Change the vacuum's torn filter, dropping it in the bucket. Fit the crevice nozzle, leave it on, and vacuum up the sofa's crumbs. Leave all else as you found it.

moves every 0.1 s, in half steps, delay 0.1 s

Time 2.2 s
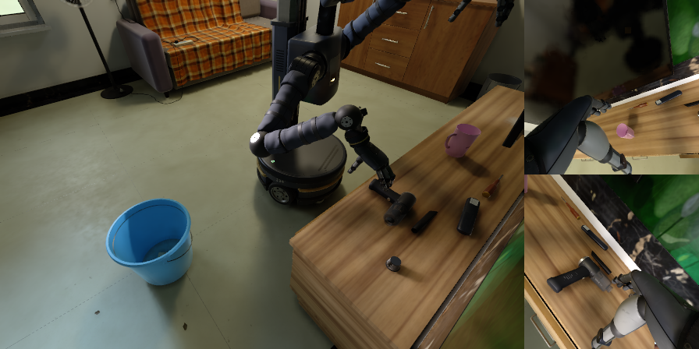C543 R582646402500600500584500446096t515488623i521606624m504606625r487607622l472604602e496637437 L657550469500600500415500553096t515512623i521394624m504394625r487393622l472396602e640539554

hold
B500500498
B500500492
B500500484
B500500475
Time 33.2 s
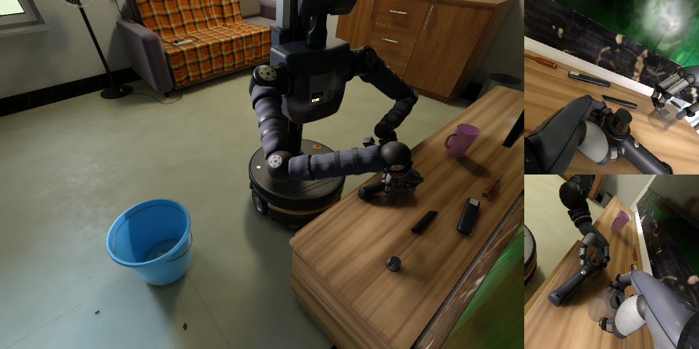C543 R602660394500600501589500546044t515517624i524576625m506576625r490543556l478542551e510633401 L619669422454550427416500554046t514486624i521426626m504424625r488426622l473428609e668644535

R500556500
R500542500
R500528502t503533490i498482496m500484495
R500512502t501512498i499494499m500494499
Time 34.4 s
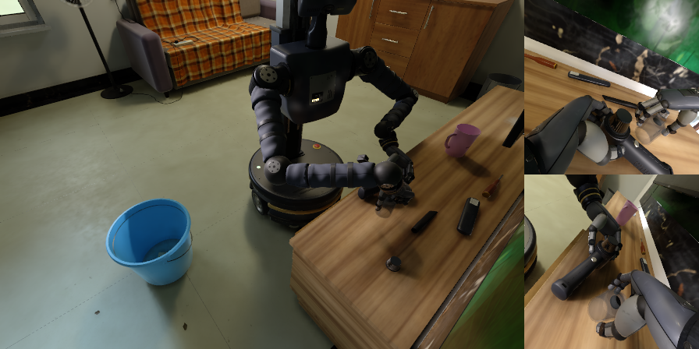C543 R602670394500600500589500546069t516505625i523589626m506588625r490541560l478540554e509638403 L619669422454550427416500554046t514486624i521426626m504424625r488426622l473428609e668644535

Rr500500502l500500503
Rl500500502
Rt499501500r500500502
Rr500500502
Rr500500502l501500501
R500494500r500500502
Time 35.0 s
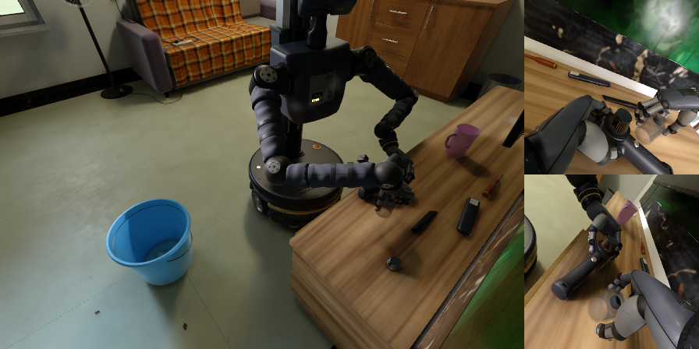C543 R602670394500600500589500546066t515506625i523587626m506588626r490541564l478539558e509638403 L619669422454550427416500554046t514486624i521426626m504424625r488426622l473428609e668644535

R500458500l500500501
R500422500r500499501
R504414507500502500500r500499501
R510426516500506500500i500501500 Lt502463490m500510497
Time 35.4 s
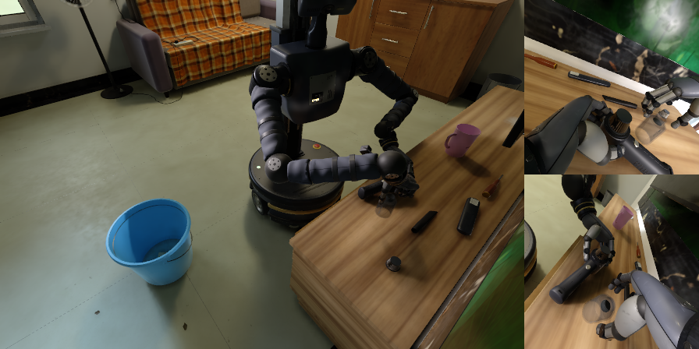C543 R603656395500600500589500546066t515506625i523587626m506588626r490540565l478539559e510633401 L619669422454550427416500554046t514486624i521426626m504424625r488426622l473428609e668644535

R521448534500512500500t501509500i500496500m500495499r500500499
R529470550500518500500t500503500i500498500m501497500r499500500e514488499
R537490567500524502500t500506500i500497500m500497500
R544504576500528502500t501515498i500492499m500491499r500501498l501500498
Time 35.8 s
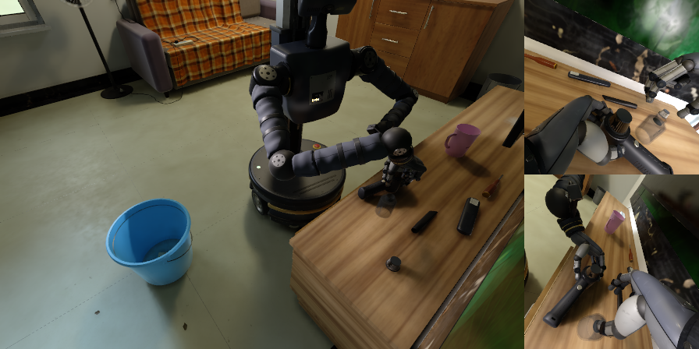C543 R609649405500600500594500533059t515511625i523585626m506584625r490540565l478539559e514630400 L619669422454550427416500554046t515486624i521426626m504424625r488426622l473428609e668644535

R544512578500528500500t500501500i501500500m500499500r500500501l501500500
R540514570500524500500t500511499i500494500m500493499r500500499l501500499
R530522552500518500500t499493500i500501500m500502500r500500502l500500501
R519528534500512500500i500499500m500501500r500500501
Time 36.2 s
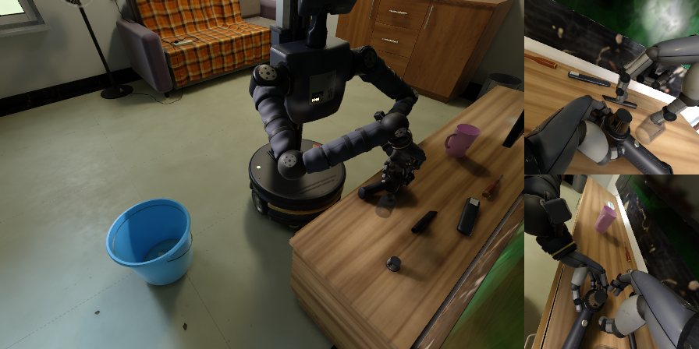C543 R617652420499600500599501516044t515520624i523580625m506578625r490540565l479539559e521633404 L619669422454550427416500554046t515486624i521426626m504424625r488426622l473428609e668644535

R508534516500506500500
R501536504
R500524500
hold
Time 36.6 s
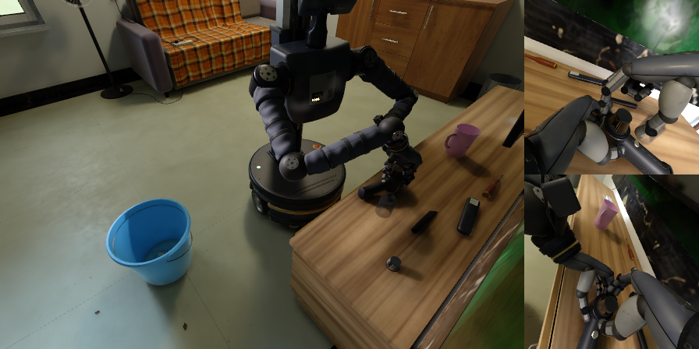C543 R618659422499600500599501513053t515513624i524581625m506581625r490540566l479540559e521637405 L619669422454550427416500554046t515486624i521426626m504424625r488426622l473428609e668644535

R500500500
Rt500505501i500496500m500496501
Ri500495500
Rt500505500i500495500m500495500
Rt500504500i500495500m500494500
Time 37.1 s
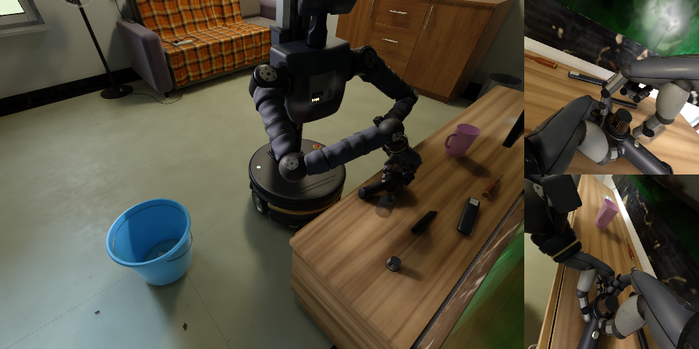C543 R619659422499600500599501513046t515517625i524577626m506578626r490540566l479540559e521637405 L619669422454550427416500554046t515486624i521426626m504424625r488426622l473428609e668644535

Rt500504500i500495500m500494500
Rt500504500i500495500m500495500
Rt500504500i500495500m500494500
Rt500504500i500495500m500494500
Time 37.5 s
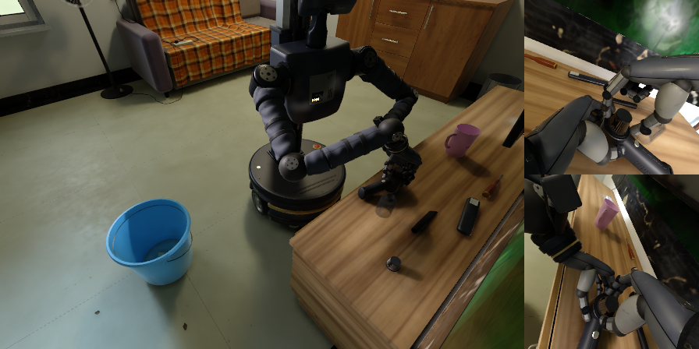C543 R618659422499600500599501513035t515521624i524571626m506571626r490540566l479540559e521637405 L619669422454550427416500554046t515486624i521426626m504424625r488426622l473428609e668644535

Rt500504500i500495500m500495500
Rt500505500i500499500m500499500
Rt501506499i500496499m500496498
Rt502519495i499490497m500490496r500500498l500500498
Rt503531489i498483495m500484493r500500497
Rt503534486i497482494m499482492l501500497
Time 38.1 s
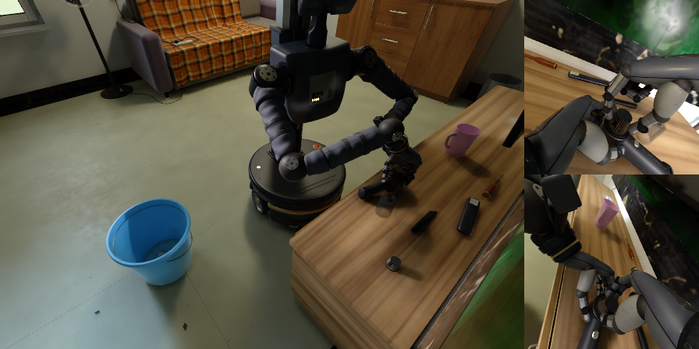C543 R619659422499600500599501513027t515525624i524567625m506567625r490540565l478540558e521637405 L619669422454550427416500554046t515486624i521426626m504424625r488426622l473428609e668644535

Rt503534486i497481494m499481492r500500497
Rr500500497l501501498
Rl501501498
Rr500500497l500500498
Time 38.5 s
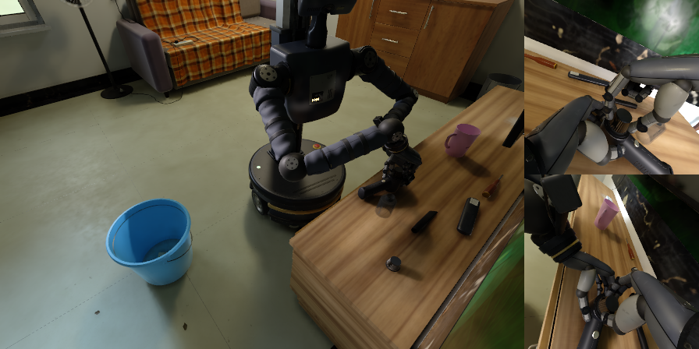C543 R618659422499600500599501513026t515526624i524567625m506567625r490540561l479540555e521637405 L619669422454550427416500554046t515486624i521426626m504424625r488426622l473428609e668644535

Rl500500498
hold
Rr500501497l500501498
hold
hold
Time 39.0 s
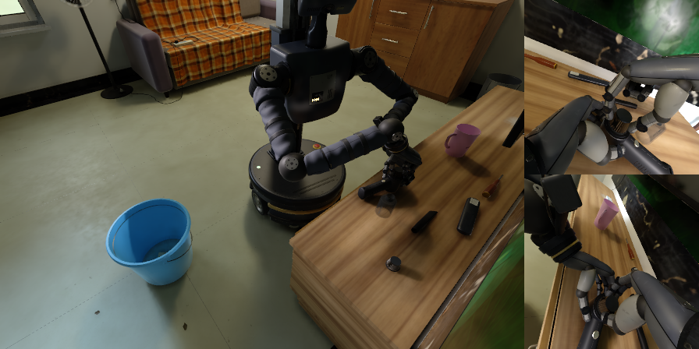C543 R618659422499600500599501513026t515526624i524567625m506567625r490541557l478541552e521637405 L619669422454550427416500554046t515486624i521426626m504424625r488426622l473428609e668644535

R500492500t504534487r500501499l500501499
R500484500
R500478500
R500474500r499502499
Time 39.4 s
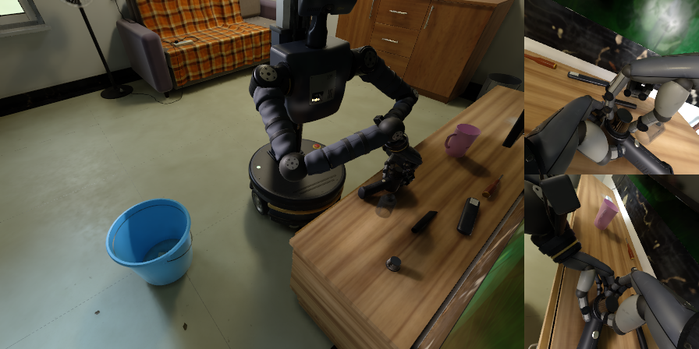C543 R618656422499600500599501513026t515526624i524567625m506567626r490541557l478542551e522636405 L619669422454550427416500554046t515486624i521426626m504424625r488427622l473428609e668643535

R500476500
R500482500
R500478500
R500472500
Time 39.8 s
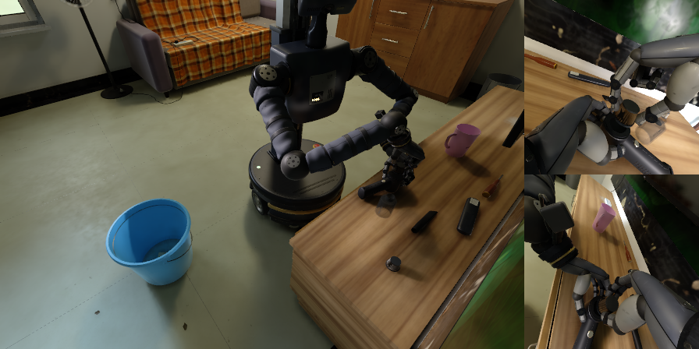C543 R618652422499600500599501513026t515526624i524567625m506567626r490543556l478542551e523633404 L619669422454550427416500554046t515486624i521426626m504424625r488426622l473428609e668644535

R495464495500504500500
R488460486500508500500
R471470468502516501500
R452486448502528501500
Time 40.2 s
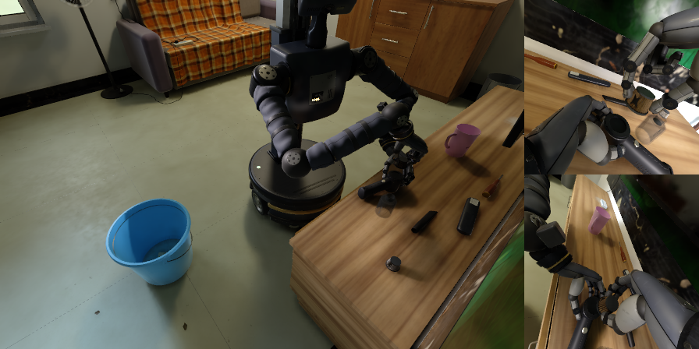C543 R615644419499600501600501507026t515526624i524567625m506567626r490543556l478542551e521630402 L619669422454550427416500554046t515486624i521426626m504424625r488426622l473428609e668644535

R440494435502534501500
R437496431500536502500
R435496432501536504500
R431498433503538503500
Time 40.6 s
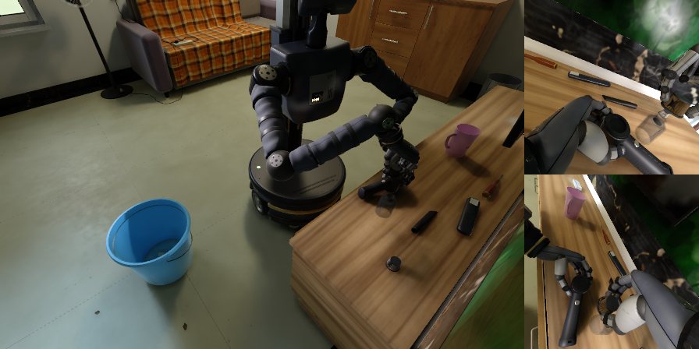C543 R601643404498600502598503479026t515526624i524567625m506567626r490543556l478542551e507630399 L619669422454550427416500554046t515486624i521426626m504424625r488426622l473428609e668644535

R428500436502538501500
R425500439500536502500
R421498441501536504500
R420498444503538503500
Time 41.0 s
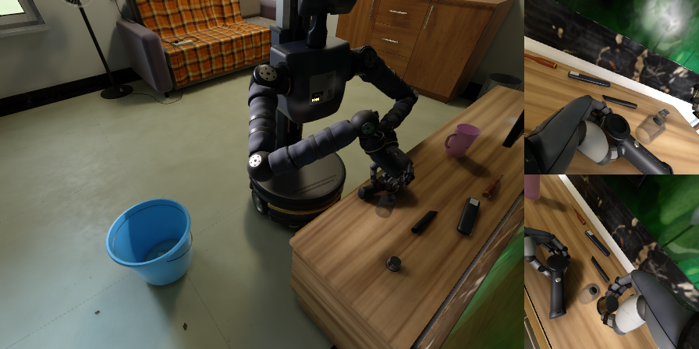C543 R585643390498600505588504452026t515526624i524567625m506567626r490543556l478542551e492630399 L619669422454550427416500554046t515486624i521426626m504424625r488426622l473428609e668644535

R416500447502538501500 Lt501462489m500510498
R413500450502536501500
R408500455503536503500e425486513
R407500457503536503500e425480515
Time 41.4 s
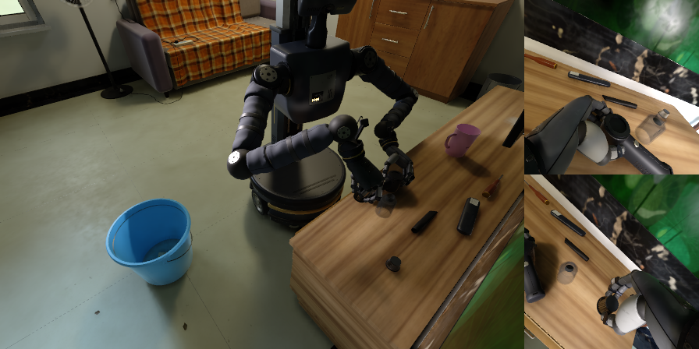C543 R565643379498600508570506429026t515526624i524567625m506567626r490543556l478542551e476628401 L619669422454550427416500554046t515486624i521426626m504424625r488426622l473428609e668644535

R405500460502536501500
R402500465502536501500
R400500470502536501500
R399500474502536501500
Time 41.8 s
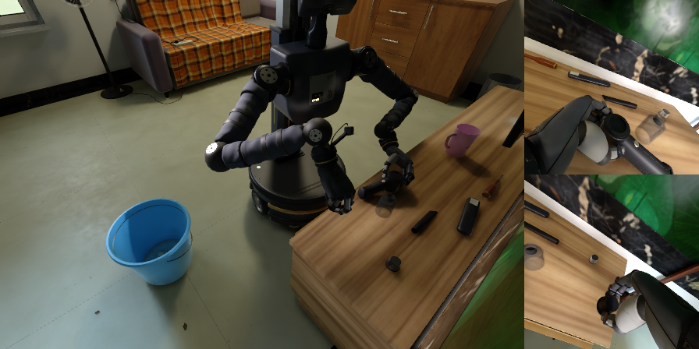C543 R540643370500600510545509411026t515526624i524567625m506567626r490543556l478542551e459624407 L619669422454550427416500554046t515486624i521426626m504424625r488426622l473428609e668644535

R398502480502536501500
R398504487503534503500
R400506496503532503500
R401506508502530501500
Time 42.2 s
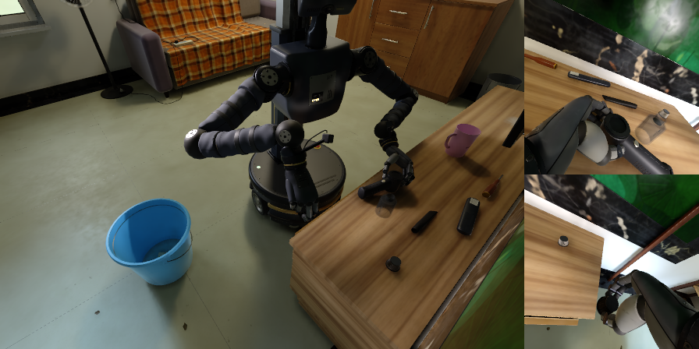C543 R518644368502599512520511403026t515526624i524567625m506567626r490543556l478542551e443617418 L619669422454550427416500554046t515486624i521426626m504424625r488426622l473428609e668644535

R404508520502528501500
R406512530502524501500
R407514540502522500500
R407514548502522500500e458350597
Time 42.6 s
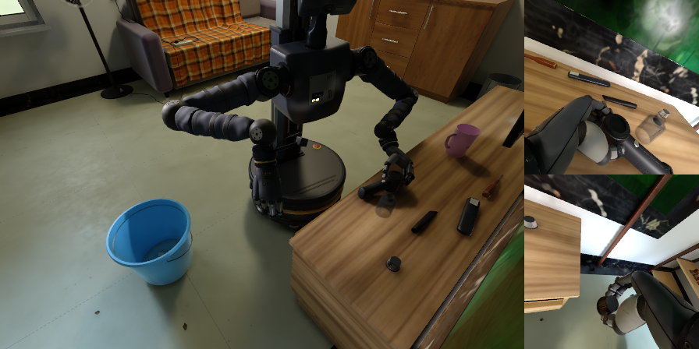C543 R499647374504599512504512401026t515526624i524567625m506567626r490543556l478542551e427593435 L619669422454550427416500554046t515486624i521426626m504424625r488426622l473428609e668644535

R408514552500522502500e477370597
R406516553500520502500
R406516555502520500500
R408516554502520500500
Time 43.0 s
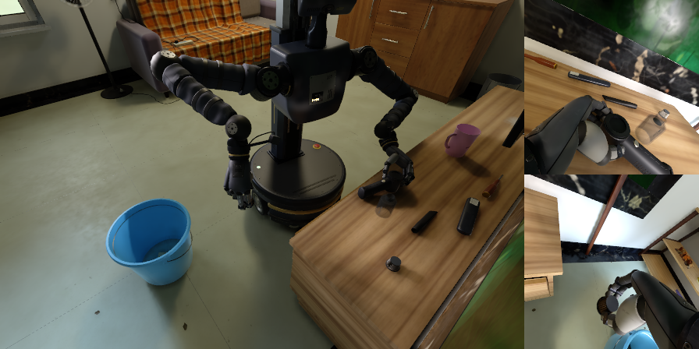C543 R479650386506599512488513402026t515526624i524567625m506567626r490543556l478542551e425568456 L619669422454550427416500554046t515486624i521426626m504424625r488426622l473428609e668644535

R410516554502520501500
R410518552502522501500
R412524551502524500500
R414528551502524500500
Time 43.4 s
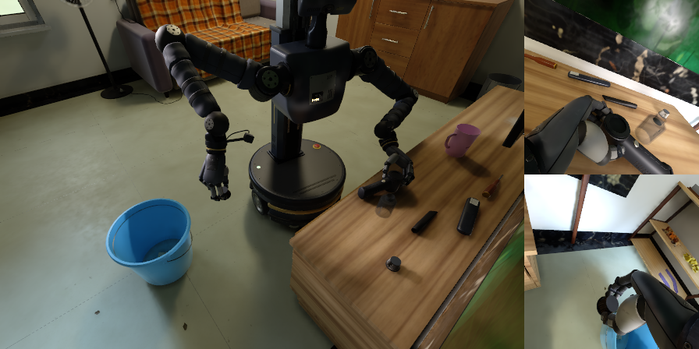C543 R459655398508599512471514405026t515526624i524567625m506567626r490543556l478542551e427558473 L619669422454550427416500554046t515486624i521426626m504424625r488426622l473428609e668644535

R417532548502528501500
R421536545504530501500
R422542544504532501500
R426546541502534501500
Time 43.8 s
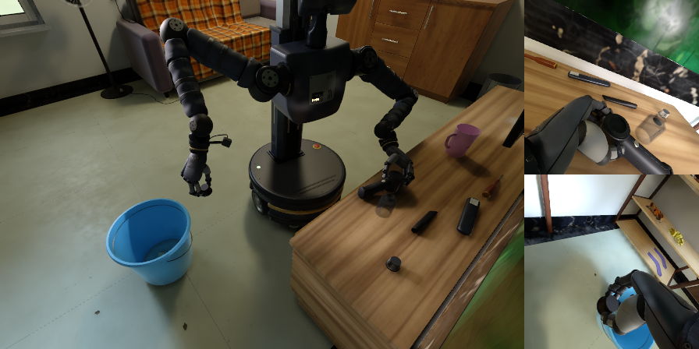C543 R441663408511599512451516415026t515526624i524567625m506567626r490543556l478542551e427558481 L619669422454550427416500554046t515486624i521426626m504424625r488426622l473428609e668644535

R427550539502536501500
R428552535504536499500
R427556529504534499500e483538504
R425558523502534501500
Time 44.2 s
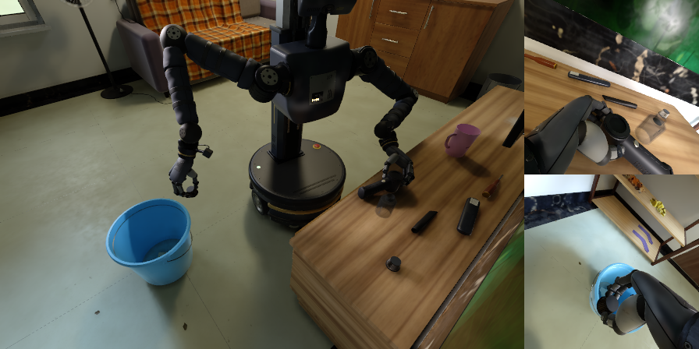C543 R423676417516598510427519434026t515526624i524567625m506567626r490543556l478542551e424565483 L619669422454550427416500554046t514486624i521426626m504424625r488426622l473428609e668644535

R422560518502534501500
R420562512502534500500
R419564506502532500500
R418566502502532500500
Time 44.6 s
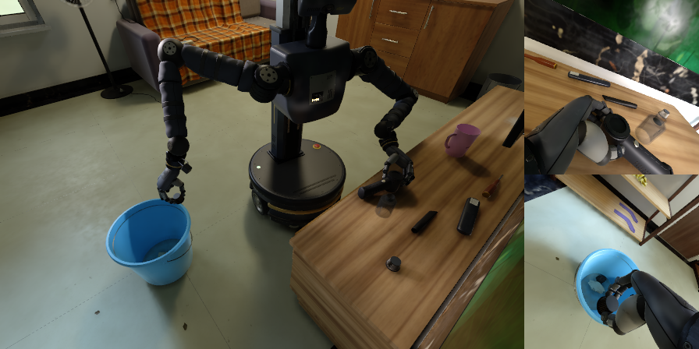C543 R407689419518598508415520452026t515526624i524567625m506567626r490543556l478542551e420574478 L619669422454550427416500554046t514486624i521426626m504424625r488426622l473428609e668644535

R418568500502530501500
R418568500502530501500
R419568500504532499500
R423562499502530500500
